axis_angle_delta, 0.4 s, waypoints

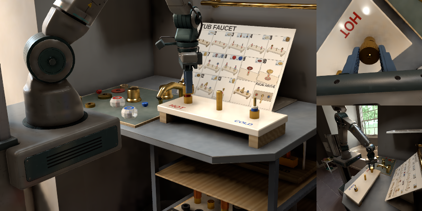R 533 -51 111, 0 0 -100, 69 72 0, 34. Base. Camera -558 -961 496, 69 66 -30, 68 -73 -4

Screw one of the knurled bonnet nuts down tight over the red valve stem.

position: 0.0 0.0 -1.3; gripper: 2.5
base: 0.0 0.0 0.0
